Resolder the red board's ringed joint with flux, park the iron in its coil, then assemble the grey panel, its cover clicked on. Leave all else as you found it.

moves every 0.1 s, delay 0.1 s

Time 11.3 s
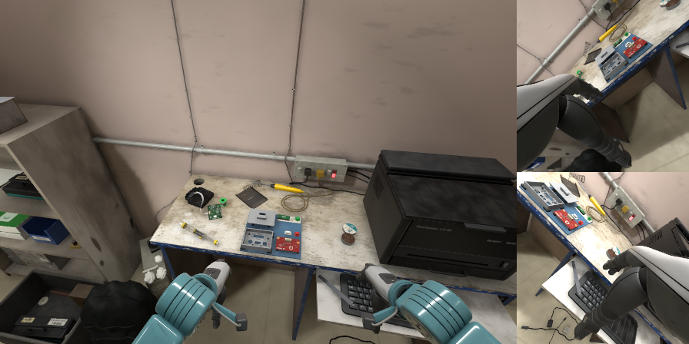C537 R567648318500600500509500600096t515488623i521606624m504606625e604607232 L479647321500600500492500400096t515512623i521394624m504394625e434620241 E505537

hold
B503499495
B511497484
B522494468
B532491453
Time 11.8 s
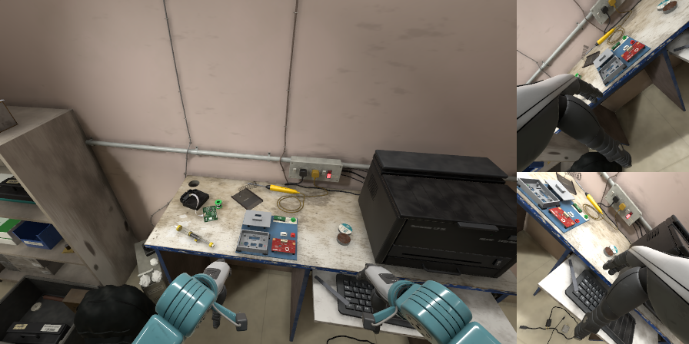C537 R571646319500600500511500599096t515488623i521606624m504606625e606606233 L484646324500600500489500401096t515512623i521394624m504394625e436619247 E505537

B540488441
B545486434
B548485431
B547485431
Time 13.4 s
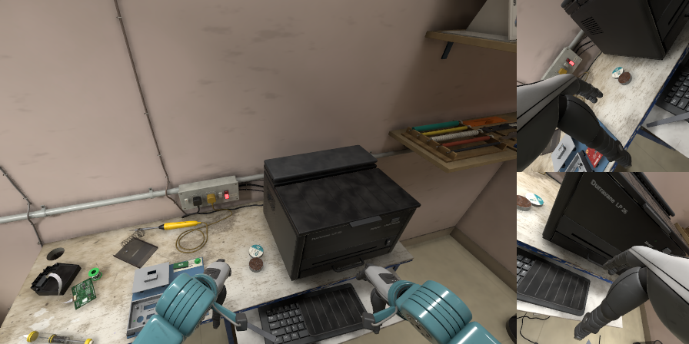C537 R566645310500600500509500600096t515488623i521606624m504606625e603604224 L479645314500600500491500400096t515512623i521394624m504394625e433618235 E505537

R500504500e496507498 L500504500e505505497
R500513500e491518496 L500512500e511513493
R500521500e488527495 L500521500e514520491
R500525500e488530495 L500525500e514523491
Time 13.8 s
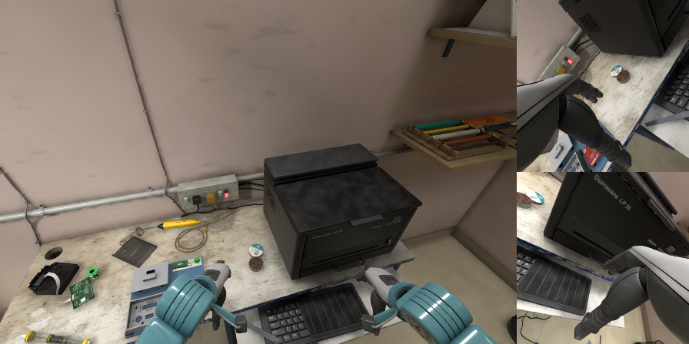C537 R565647317500600500508500600096t515488623i521606624m504606625e602606230 L478646319500600500492500400096t515512623i521394624m504394625e435618238 E505537

R500525500e488530495 L500526500e513523492
R500522500e489529496 L500522500e513522493
R500515500e490527498 L500515500e514521495
Re492517498 L500506500e513512496
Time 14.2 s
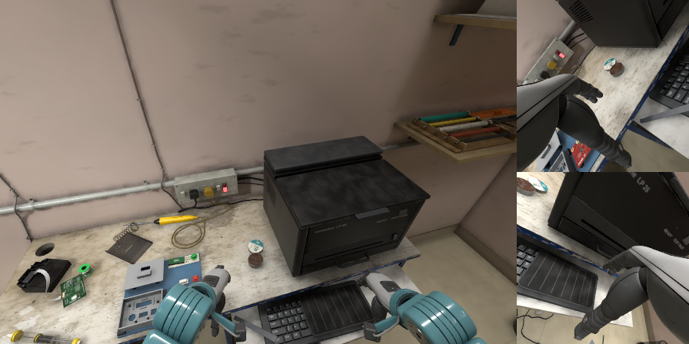C537 R565648309500600500509500600096t515488623i521606624m504606625e595612220 L478648313500600500491500400096t515512623i521394624m504394625e441621228 E505537

Le508503498
hold
hold
hold
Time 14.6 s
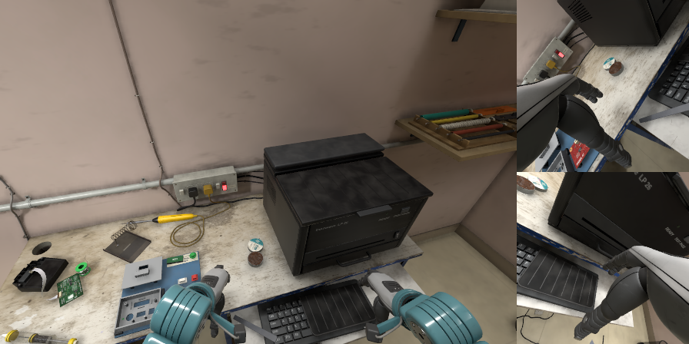C537 R563644310500600500509500600096t515488623i521606624m504606625e592609221 L475643313500600500491500400096t515512623i521394624m504394625e441617227 E505537

hold
E509505
E532520
E563539
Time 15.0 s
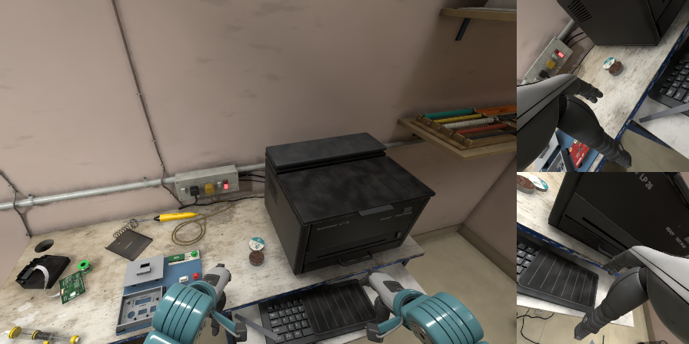C538 R563644309500600500510500600096t515488623i521606624m504606625e592609220 L476644313500600500490500400096t515512623i521394624m504394625e441617228 E507539

E587553
E591555
E573544
hold
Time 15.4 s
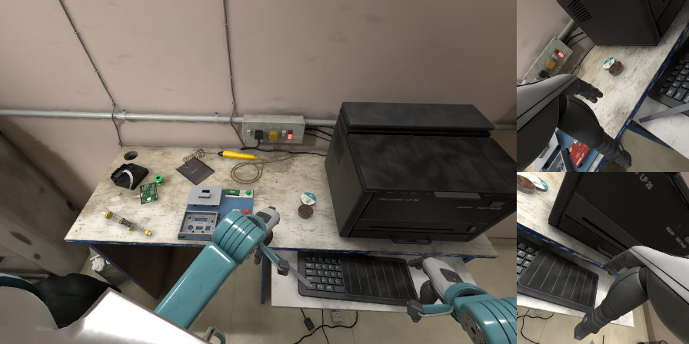C548 R592642287500600500538500592096t515488623i521606624m504606625e593607193 L509641316500600500462500408096t515512623i521394624m504394625e450615245 E528551

hold
hold
hold
hold
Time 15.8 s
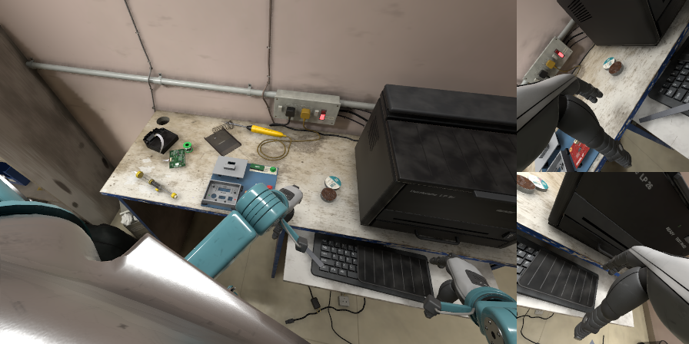C554 R592640276500600500551500586096t515488623i521606624m504606625e579605183 L514639317500600500449500414096t515512623i521394624m504394625e446613255 E531553

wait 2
L499499506t500496501i500505501m500505500
L498497513501499500500t500490501i500510501m500511500e496501515
L496495524502497500500t500490501i500512501m500512500e492500530
L495493533502496500500t500488500i500512500m500512500e488498542
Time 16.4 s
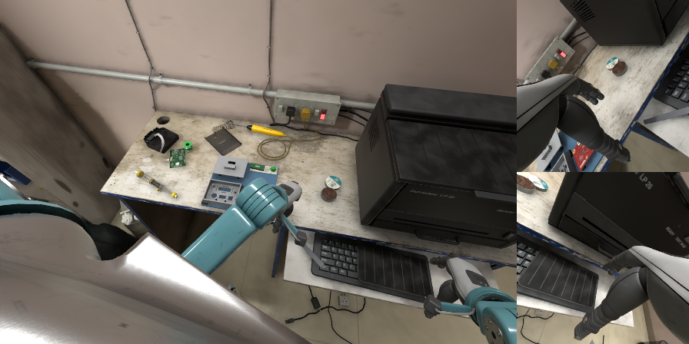C554 R596638274500600500552500585096t515488623i521606624m504606625e582603181 L518636321500600502449501414085t515503624i521404626m504403625e448611261 E531553

L493491541502495499500t500488500i500511500m500512500e486495551
L492490546503495499500t500488500i500511500m500512500e489492549
L492490549503495500500t500487500i500511500m500512500e497492539
L492490549503495500500t500494500i500506500m500507500
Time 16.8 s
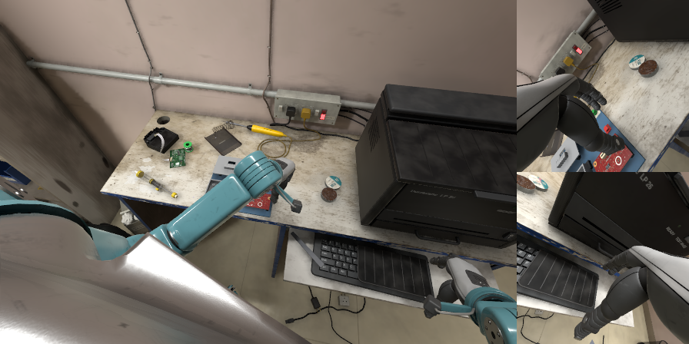C554 R592640276500600500552500586096t515488623i521606624m504606625e578605183 L511635338500600505456504411060t515491624i521417626m504416625e440611277 E531553

L492492549503495500500t500488499i500507499m500504499
L492493549504495500500t500501500i500502500m500502500
L492497550503495500500t500497500i500503500m500503500
L492501550503495499500t501487498i500510499m500506499
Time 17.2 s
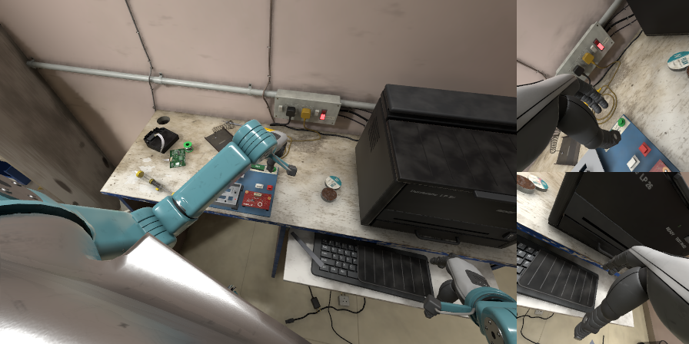C554 R592640276500600500552500586096t515488623i521606624m504606625e578605183 L507632359499600509462508408046t515483624i521423625m504422625e442608289 E531553

L492503550503495499500t500499500i500501500m500502500
L492504549504496500500t500492499i500505499m500504500
L492505549504496500500t499506501i500495501m500499501
L491506549503496500500
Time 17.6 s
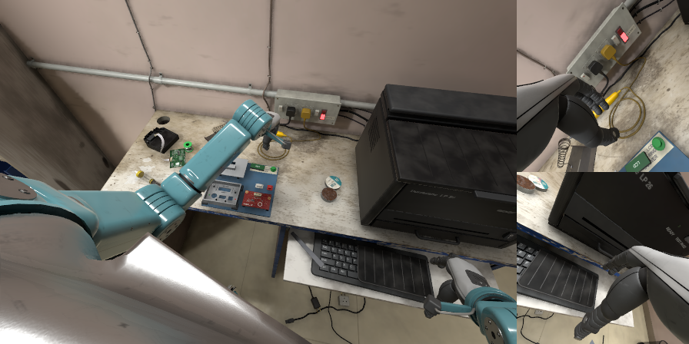C554 R592640276500600500552500586096t515488623i521606624m504606625e578605183 L503633383499599513469512406034t515477624i521428625m504427625e447602301 E531553

L492508544502496500500m500498500
L494510538502497500500t500502500i500499500
L496514531
L497517525
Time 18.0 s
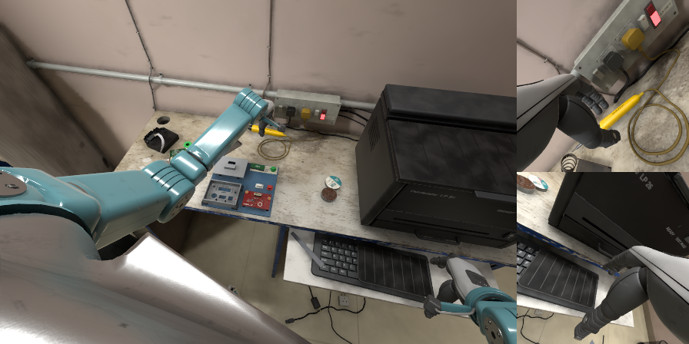C554 R592640275500600500552500586096t515488623i521606624m504606625e578605183 L500637400498599515473514405042t515482624i521425626m504425625e452595310 E531553

L498518519501500500500
L498515515
L498511511
L499507507
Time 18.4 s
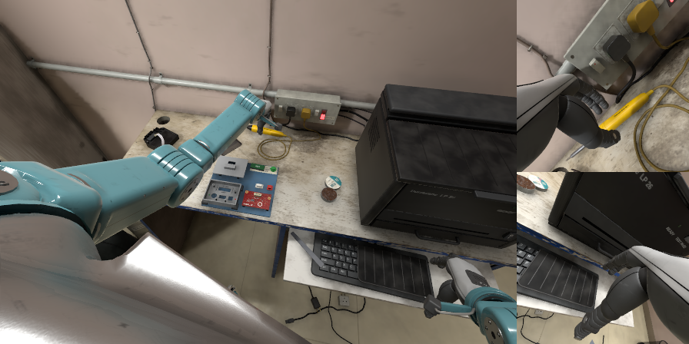C554 R592640276500600500552500586096t515488623i521606624m504606625e578605183 L499644406498599516473515405042t515482624i521425626m504425625e456590314 E531553

L500504503
hold
hold
hold
L499503502
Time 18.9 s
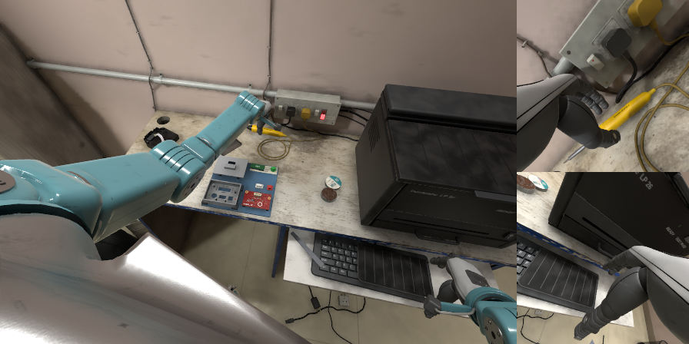C554 R592640276500600500552500586096t515488623i521606624m504606625e578605183 L499645407498599516473515405042t515482624i521425626m504425625e456590315 E531553

L498506504
L498510507500501500500
L498513510500502500500t500497500i500503500m500502500
L498514509m500501500
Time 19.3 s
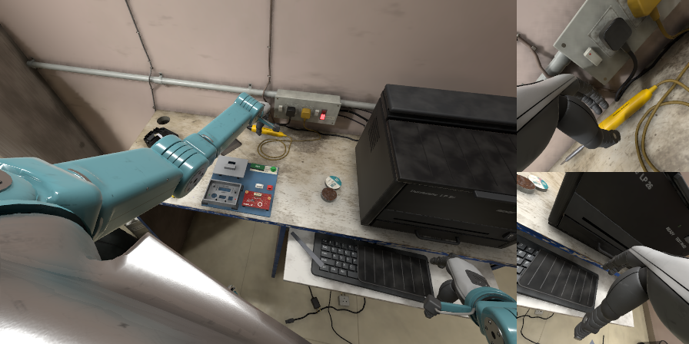C554 R592640276500600500552500586096t515488623i521606624m504606625e578605183 L498648409498599516472515405042t515482624i521425626m504425625e458588316 E531553

L499513506t501492499i500505499m500502500
L499510503t500496500i500505500m500504500
L500506501t500496500i500505500m500505500
L500503500i500504500m500505500
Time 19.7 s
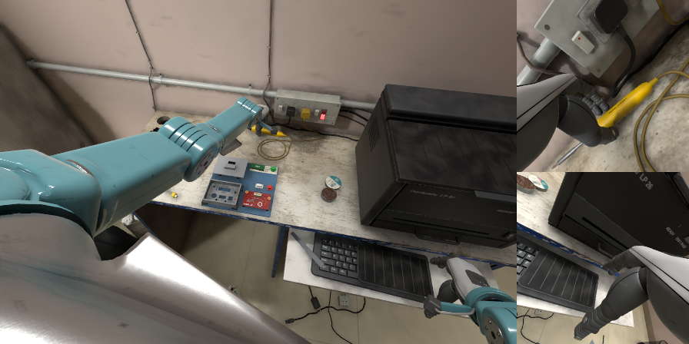C554 R592640275500600500552500586096t515488623i521606624m504606625e578605183 L498652412499599516472515405031t515476624i521431625m504429625e464580321 E531553

Lt500497500i500505500m500505500
Lt500496500i500505500m500505500
Li500505500m500505500
Lt500496500i500505500m500505500
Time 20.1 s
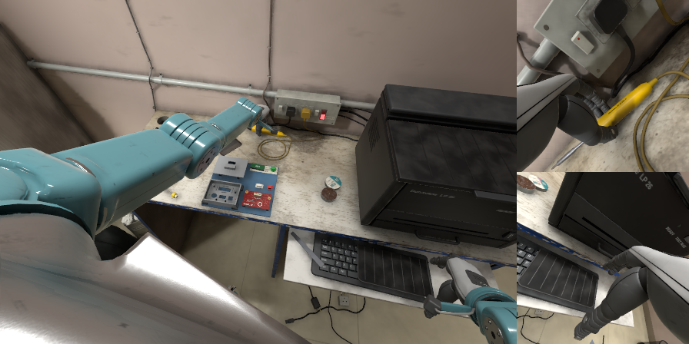C554 R596638274500600500552500585096t515488623i521606624m504606625e582603181 L503650411499599516471515406023t515474624i521437626m504435625e469577321 E531553

Lt500501500i500501500m500505500
Lt501498500i500502500m500501500
Lt501491498i500506498m500501499
Lt502484496i499510497m500503498
Lt502482495i499511496m500504498
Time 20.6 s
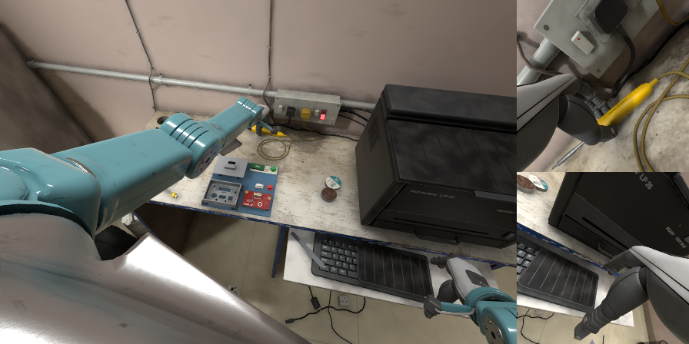C554 R596638274500600500552500585096t515488623i521606624m504606625e582603181 L503650411499599516471515406020t515473624i521439626m504437625e469577321 E531553

Lt502482495i499511496m500506498
hold
hold
L499500499m500505498
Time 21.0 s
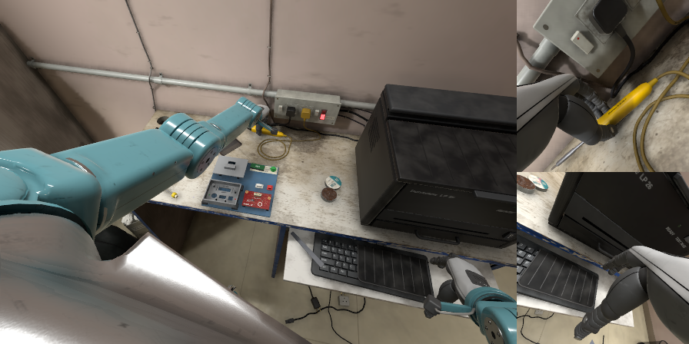C554 R596638274500600500552500585096t515488623i521606624m504606625e582603181 L503651411499599516471515406019t515472624i521439625m504438625e469577321 E531553

L499496498
L500491495500502499500
L502485491499504498500
L504482483498507497500
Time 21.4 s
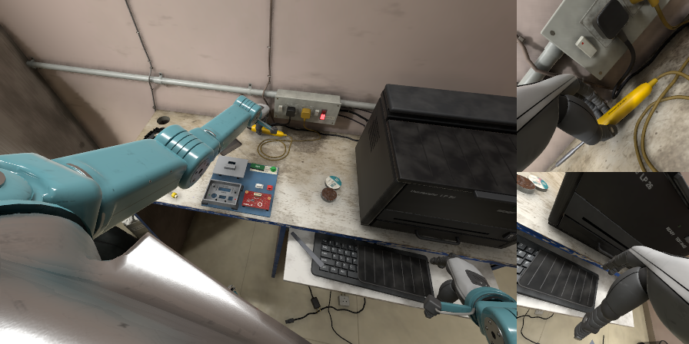C554 R592640275500600500552500586096t515488623i521606624m504606625e578605183 L498650410500599516470515406019t515472624i520439625m504438625e461584319 E531553

L507481477497511496500
L509482471496514494500
L512482468495517493500
L513482466494518493500
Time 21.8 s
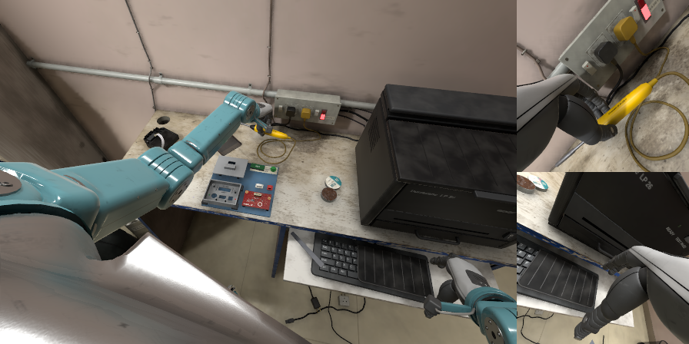C554 R592640276500600500552500586096t515488623i521606624m504606625e578605183 L503642398510599509453513413019t515472624i520439625m504438625e447594312 E531553

L513482466494518493500
L513482466494518493500
L514482467494518493500
L514483467494517493500
